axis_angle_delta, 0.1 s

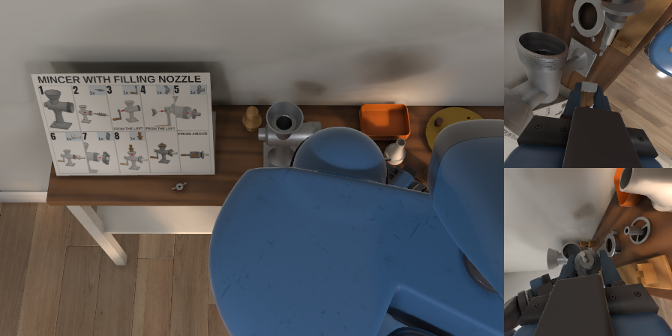R 402 186 112, 32 93 -18, 18 -24 -95, 44. L 299 325 132, 15 46 -88, -71 -57 -42, 26. Base. Camera -259 183 1424, 36 18 -92, 46 -89 1

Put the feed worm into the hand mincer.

right position: 4.2 0.0 3.5; rotation: 0.60 -0.76 0.24 3.9; gripper: 3.4
left position: 0.0 0.0 0.0; rotation: 0.92 0.39 0.00 0.2; gripper: 0.0
base: 0.0 0.0 0.0
